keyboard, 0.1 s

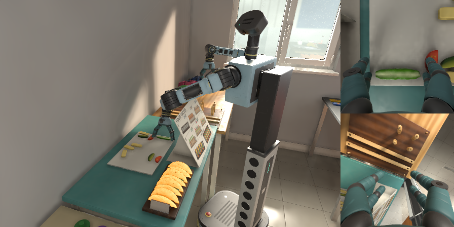R 288 481 1676, 0 100 0, 100 0 8, 53, tips 19 -35 131, 19 35 131, -19 35 131, -19 -35 131. L -37 760 1288, -11 94 -33, -94 0 33, 112, tips 19 66 131, 19 -66 131, -19 -66 131, -19 66 131. Base. Camera 1629, 0 42 91, 100 -1 0

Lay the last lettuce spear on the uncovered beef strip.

-
